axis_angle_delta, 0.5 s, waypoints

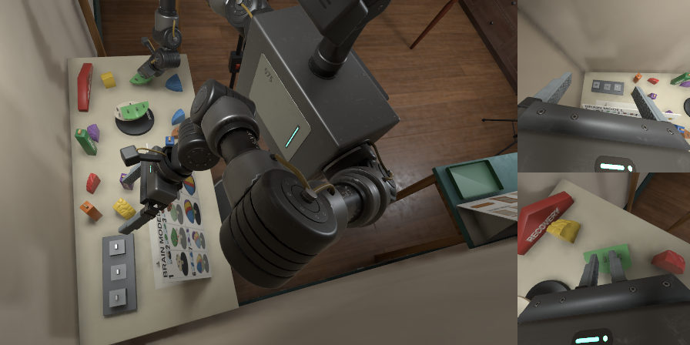R 283 -614 885, 33 -55 -77, -86 -51 0, 20. L 512 59 1331, 71 -1 -71, -32 -89 -31, 110. Base. Camera 484 281 1955, -36 -24 -90, -85 48 21

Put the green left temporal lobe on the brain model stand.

right position: 0.5 -0.5 -3.2
left position: 0.0 0.0 0.0
base: 0.0 0.0 0.0
